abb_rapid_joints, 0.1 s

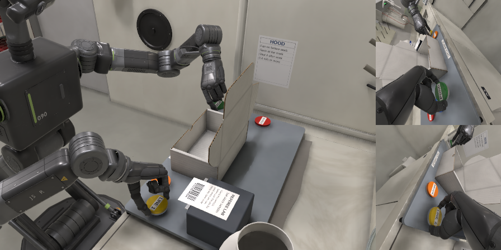R joints 87 43 -63 96 83 -67 -35, 585 -141 955, 40 -9 -91, 23 97 0, 30, tips 15 15 125, 15 75 125, 6 45 63, -10 41 57, -21 40 52. L joints 71 48 -29 93 85 -89 -53, 560 272 991, 38 7 -92, -19 98 0, 30, tips 15 -15 124, 15 -76 125, 6 -45 63, -10 -41 57, -22 -41 52. Torso joints 203. Base. Camera 879 -538 1542, -38 71 -59, 89 46 -1
T_ROB_R: MoveAbsJ [87.3,43.3,-63.4,96.3,82.9,-66.7,-35.0], vmax, fine, tool0;
T_ROB_R: g_MoveTo 30.1;
T_ROB_R: Set_thumb [15.3,14.8,124.7];
T_ROB_R: Set_index [14.6,75.1,125.1];
T_ROB_R: Set_middle [6.1,44.6,63.3];
T_ROB_R: Set_ring [-10.1,41.0,56.9];
T_ROB_R: Set_little [-21.5,40.5,51.7];
T_ROB_L: MoveAbsJ [71.1,47.8,-28.8,93.4,85.4,-89.5,-52.7], vmax, fine, tool0;
T_ROB_L: g_MoveTo 29.7;
T_ROB_L: Set_thumb [14.6,-15.3,124.4];
T_ROB_L: Set_index [15.2,-75.5,125.1];
T_ROB_L: Set_middle [6.2,-44.5,63.2];
T_ROB_L: Set_ring [-10.1,-41.5,57.0];
T_ROB_L: Set_little [-21.6,-41.4,51.6];
Set_torso [203.0];
Set_base [0.0,0.0,0.0];

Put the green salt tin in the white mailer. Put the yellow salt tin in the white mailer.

T_ROB_R: MoveAbsJ [88.9,42.5,-63.0,95.8,83.5,-68.3,-34.3], vmax, fine, tool0;
T_ROB_R: g_MoveTo 15.4;
T_ROB_R: Set_thumb [16.1,31.0,122.4];
T_ROB_R: Set_index [16.9,62.5,122.9];
T_ROB_R: Set_middle [6.1,44.8,62.9];
T_ROB_R: Set_ring [-10.2,43.0,55.9];
T_ROB_R: Set_little [-21.2,40.6,51.4];
T_ROB_L: MoveAbsJ [79.2,43.3,-30.8,89.6,84.4,-93.6,-49.7], vmax, fine, tool0;
T_ROB_L: g_MoveTo 14.5;
T_ROB_L: Set_thumb [15.6,-31.2,122.3];
T_ROB_L: Set_index [16.7,-60.7,122.3];
T_ROB_L: Set_middle [6.1,-44.7,62.8];
T_ROB_L: Set_ring [-10.5,-41.8,56.8];
T_ROB_L: Set_little [-21.3,-41.4,51.4];
Set_base [-0.1,0.0,0.0];
